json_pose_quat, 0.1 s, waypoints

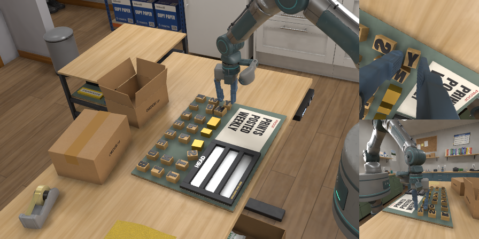R 531 -415 51, 0 0 -100, -99 11 0, 31. Base. Camera 362 856 982, 23 -75 -62, -97 -21 -10
{"arm": {"position": [0.531, -0.415, 0.051], "rotation": [0.002, -0.669, 0.744, -0.001], "gripper": 0.031}, "base": [0.000, 0.000, 0.000]}

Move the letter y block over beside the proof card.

{"arm": {"position": [0.531, -0.415, 0.031]}}
